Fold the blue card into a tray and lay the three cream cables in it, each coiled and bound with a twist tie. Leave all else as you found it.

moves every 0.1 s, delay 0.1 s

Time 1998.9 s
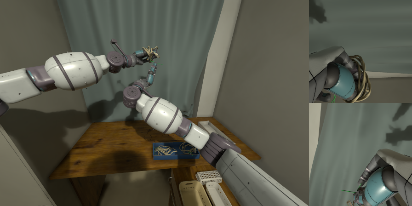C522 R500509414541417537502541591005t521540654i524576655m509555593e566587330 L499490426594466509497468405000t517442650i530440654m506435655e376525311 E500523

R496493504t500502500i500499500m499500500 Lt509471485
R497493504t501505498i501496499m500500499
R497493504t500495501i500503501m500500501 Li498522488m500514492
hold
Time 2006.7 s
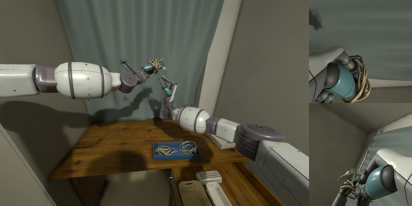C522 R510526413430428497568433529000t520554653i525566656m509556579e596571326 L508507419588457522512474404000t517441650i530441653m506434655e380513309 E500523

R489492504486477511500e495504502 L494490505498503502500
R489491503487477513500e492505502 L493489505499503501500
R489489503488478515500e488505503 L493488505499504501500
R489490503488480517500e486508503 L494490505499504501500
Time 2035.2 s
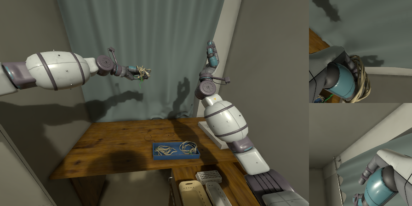C522 R576481408482403518562503578013t522534653i523582655m509554592e605609306 L487521422600500508507443418000t516441649i530441653m504434655e368518302 E500523

R507498520493478520500e508483506
R507505523491478521500e509484505
R507508525490479522500e509484504
R507511526490480522500e510483503
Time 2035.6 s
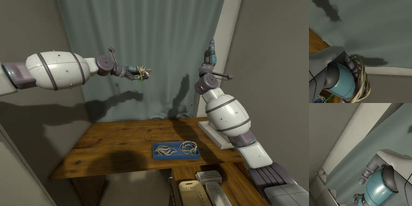C522 R580481417504403525530525592013t522534653i523582655m509554592e607603309 L487521422600500508507443418000t516441649i530441653m504434655e369518302 E500523

R506515527489480523500e511483502
R505519527488481524500e511484501
R503521526487482524500e511484501
R501523524487482525500e511484501
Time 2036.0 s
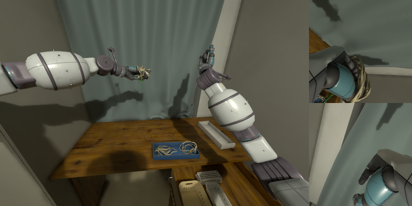C522 R584488429526413542492542590013t522534653i523582655m509554592e610597310 L487521422600500508507443418000t516441649i530441653m504434655e368518302 E500523

R498524522486483525500e511484500
R496525520485484525500e511484500
R494526517485484525500e511484499
R494529515484485526500e512486498
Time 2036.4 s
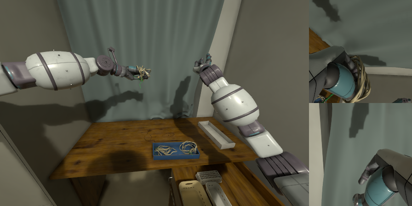C522 R584497438540432562459547578013t522534653i523582655m509554592e614591311 L487521422600500508507443418000t516441649i530441653m504434655e368518302 E500523

R496531513483487526500e512486498
R499537511481488527500e512488497
R503542510480490528500e512490495
R509549508478493530500e513491493
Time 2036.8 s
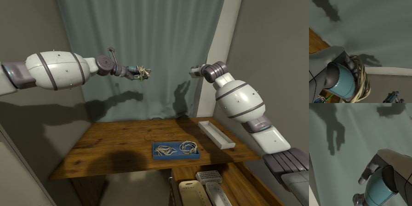C522 R581513445545470584425539554013t522534653i523582655m509554592e618586310 L487521422600500508507443418000t516441649i530441653m504434655e369517302 E500523

R514556505476496531500e514493492
R520561502474499532500e514496491
R525564498472501532500e514498490
R527564493471503533500e514499489
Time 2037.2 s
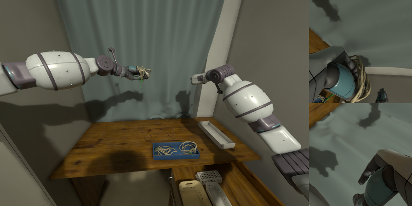C522 R586538448542519589410516540013t522534653i523582655m509554592e623584307 L487521422600500509507443418000t516441649i530441653m504434655e369518302 E500523

R528562489471506533500e514500488
R528559485472508532500e514501488
R527553481472508531500e514501487
R525546478473508530500e513501488
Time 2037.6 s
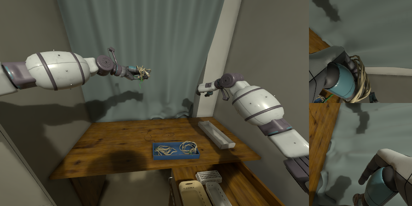C522 R597566442527568568412490546013t522534653i523582655m509554592e629584301 L487521422600500509507443418000t516441649i530441653m504434655e368517302 E500523

R523538477475509528500e512500488
R521533477476509527500e511501488
R520525477478509525500e510500489
R518521477479508524500e509500490
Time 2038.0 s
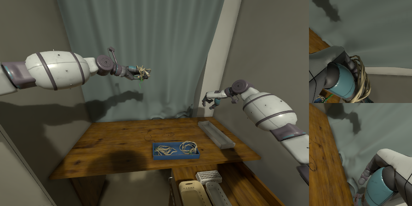C522 R604583433503592540424476560013t522534653i523582655m509554592e634584296 L487521422600500509507443418000t516441649i530441653m504434655e368517302 E500523

R517515478480508522500e509499490
R516513480482507520500e508500491
R516510481483506519500e508500492
R515505483485506518500e507499492
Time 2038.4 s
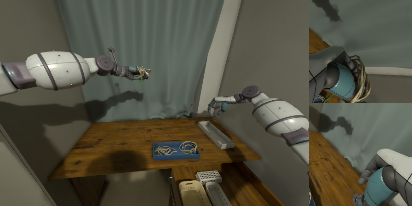C522 R611592421470595511443473578013t522534653i523582655m509554592e638585292 L487521422600500508507443418000t516441649i530441653m504434655e368518302 E500523

R514503485486506516500e506500493
R513501486488505513500e505499493
R512503487489504512500e505500494
R510500490491503511500e504499495
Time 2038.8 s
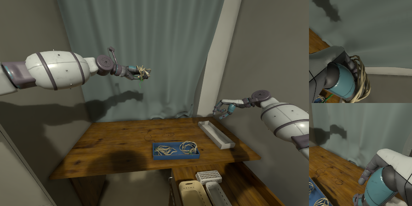C522 R616593414449586496456478587013t522534653i523582655m509554592e641585289 L487521422600500509507442419000t516441649i530441653m504434655e368518302 E500523

R509500492493503509500
R507499493494502507500
R506499494495502505500
R504499496497501504500 L500500500
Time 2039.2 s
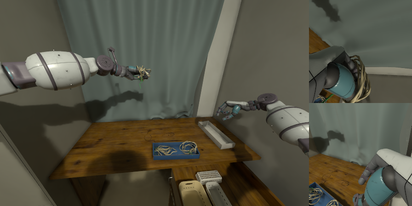C522 R619592409437577490463482591013t522534653i523582655m509554592e643585286 L487521422600500508507443418000t516441649i530441653m504434655e368517302 E500523

R502499498
R501500499499500501500
hold
R500500500
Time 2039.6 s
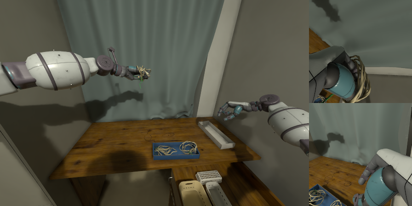C522 R620592408434574488465483592013t522534653i523582655m509554592e643585286 L487521422600500508507443418000t516441649i530441653m504434655e369518302 E500523

hold
E500501
E500514
E500535
E500551
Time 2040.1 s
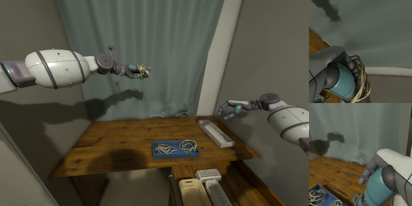C524 R620591408434574488465484592013t522534653i523582655m509554592e643584286 L487520422600500508507443418000t516441649i530441653m504434655e369517302 E500524

E500550
hold
hold
hold
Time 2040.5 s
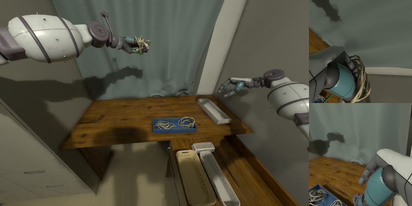C534 R620588409434574488465484592013t522534653i523582655m509554592e643580287 L487516423600500508507443418000t516441649i530441653m504434655e369513303 E500534

hold
hold
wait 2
L509517496497499503500
L519535491495499506500
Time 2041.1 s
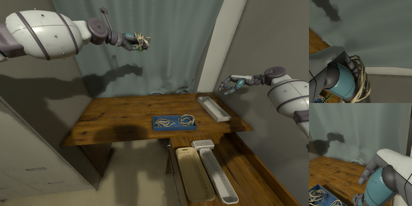C535 R620587409434574488465484592013t522534653i523582655m509554592e643580287 L487516423600500508507443418000t516441649i530441653m504434655e369513303 E500536

L525543489493499508500
L524543490493499508500e516479505
L523541490493500508500
L522543489492500509500
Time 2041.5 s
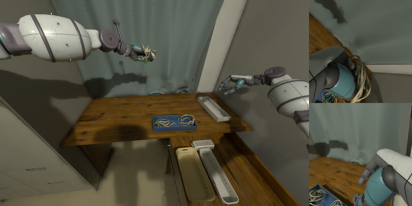C535 R620587409434574488465484592013t522534653i523582655m509554592e643580287 L497534419599511509514436424000t516441649i530441653m504434655e373507305 E500536

L522543489492499509500
L523542489493499509500e527479510
L524543489493499508500e528481511
L524542490493499508500e530484512
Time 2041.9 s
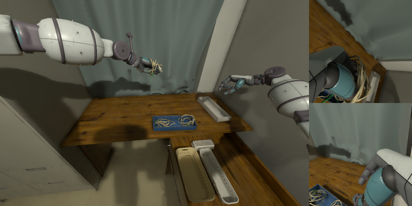C535 R620587409434574488465484592013t522534653i523582655m509554592e643580287 L505551415597522508522431431000t516441649i530441653m504434655e382500308 E500536

L523544490493499509500e532487513
L523542490493499509500t508481492e534489514
L523542490492499508500e532495515
L523542490492499508500e528505517
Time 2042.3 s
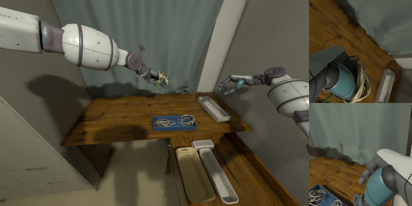C535 R620587410434574488465484592013t522534653i523582655m509554592e643580287 L516571410593535506532427439000t516441650i530441653m504434655e394495314 E500536

Re501498499 L522542491493499509500e524514518
L521541492494499509500e522519518
L519537494494499509500e523516516
L517541493493498509500e530512516
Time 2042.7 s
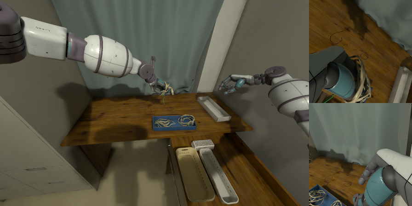C535 R620586410434574488465483592013t522534653i523582655m509554592e643580287 L524589406588547504541426447000t516441650i530441653m504434655e405500321 E500536

L517540495494497510500e534507514
L517533498495497510500e534508513
L514537497495497511500e530517514
L512536498495497511500e530518513
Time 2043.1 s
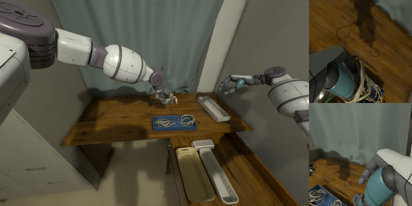C535 R620587409434574488465483592013t522534653i523582655m509554592e643580287 L530604405582557502552428455000t516441650i530441653m504434655e417504327 E500536

L511533501496496511500e529520512
L511533501496496511500e526529513
L511535500495496511500e524538514
L511532501496497511500e522538511
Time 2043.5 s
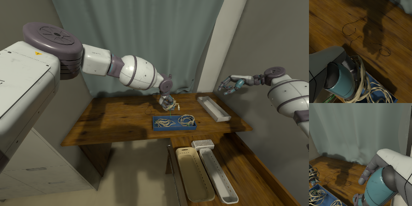C535 R620587410434574488465484592013t522534653i523582655m509554592e643580287 L535621404570571501566435463000t516441650i530441653m504434655e429514333 E500536

L507520501498498507500e515524507
L503507500
hold
hold
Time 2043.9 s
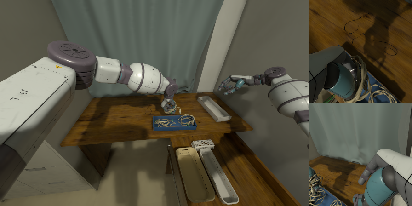C535 R620587409434574488465484592013t521534653i523582655m509554592e643580287 L537628404564577501572440467000t516441650i530441653m504434655e434524335 E500536

hold
hold
L501502500
L501502500
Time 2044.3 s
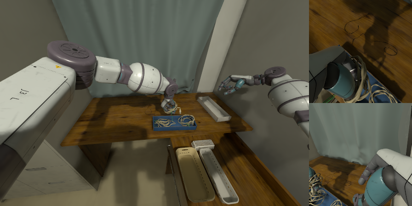C535 R620587409434574488465484592013t522534653i523582655m509554592e643580287 L537628404564576501572440466000t516441650i530441653m504434655e435524336 E500536

hold
hold
L502508501499499505500e511510502
L504517502499499510500t507485494i499512495m502510496e521519504
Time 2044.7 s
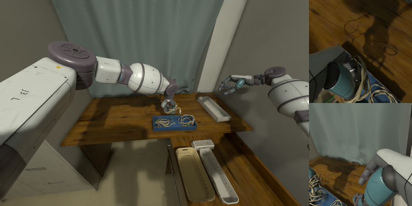C535 R620587409434574488465484592013t522534653i523582655m509554592e643580287 L537628404564576501572440466000t516441650i530441653m504434655e435525335 E500536

R501501501 L507522503499498512500t507488495i499510495m502509496e529519504
L507522503499498512500t507490496i498509496m502508496e530520504
L506520503499498512500t506491497i498508497e528521502
L504519502499499511500t506492497m501508496e529519501
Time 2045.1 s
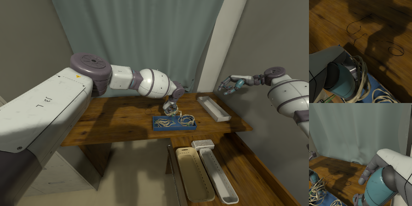C535 R620587409434574488465484592013t522534653i523582655m509554592e643580287 L539638405550586501582452469000t517441650i530440653m505434656e445533337 E500536

L503517501499499510500t506493498i499508497m501508496e529514500
L503516501500498510500t506493498m501507496e526516499
L503517500500498509500i499507497e523520499
L503515500500498509500t506494498e521520498
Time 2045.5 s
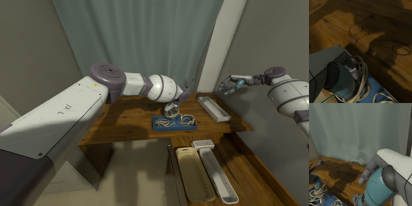C535 R620587410434574488465484592013t522534653i523582655m509554592e643580287 L540645406537593501589464472000t516442650i530440654m506434656e456540337 E500536

L503514500499498508500e521518497
L502515499499498508500e521519497
L502514500500498508500e521519496
L502513500500499508500e520518495
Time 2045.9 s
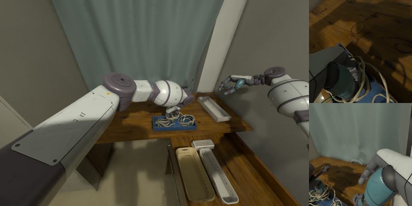C535 R620587409434574488465484592013t522534653i523582655m509554592e643580287 L540651406526596500593475475000t517441650i530440654m506434655e465548336 E500536

Lt506500500i499501499m500503497
L500503500500499502500t505510502i500492500m500496498
Lt505517503i499489500m500491499
L500501500500500500500t505519504i500485501
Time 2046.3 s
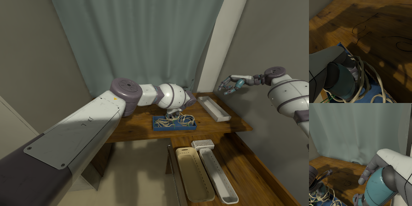C535 R620587410434574488465484592013t522534653i523582655m509554592e643580287 L540654406521598500595480476000t517441649i530439653m505432654e470553335 E500536

Lt506523506i500483503m501491501
Lt508528507i499482503m501491501
Lt507530506i499484502m501490501
Lt505530505m500488502
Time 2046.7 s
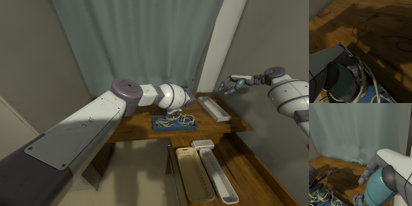C535 R620587410434574488465484592013t522534653i523582655m509554592e643580287 L540654406521598500595480476000t522446650i530427654m506431652e471553335 E500536

Lt503531505i500489502m500486504
Lt502533505m499484504
Lt501535504i500491502m499483504
Lt500536503m499482504
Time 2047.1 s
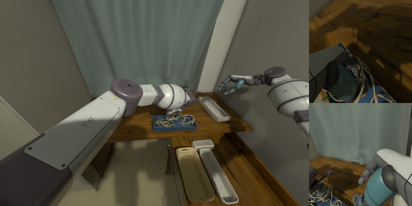C535 R620587410434574488465484592013t522534653i523582655m509554592e643580287 L540654406521598500595480476001t524449651i530423655m506431652e471553335 E500536

Lt500538503i500493501m499480504
Lt500540504m499479505
Lt500540504i500493501m499478505
Lt500541503m499476505
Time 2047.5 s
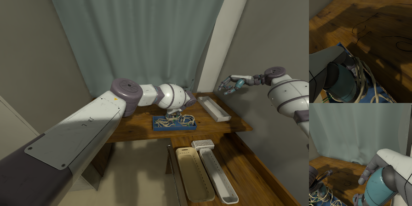C535 R620587410434574488465484592013t522534653i523582655m509554592e643580287 L540654406521598500595480476003t523451651i529424655m506431653e471553335 E500536

Lt501540503m499475505
Li501493502m499474505
Lm499473505
Lm498473504
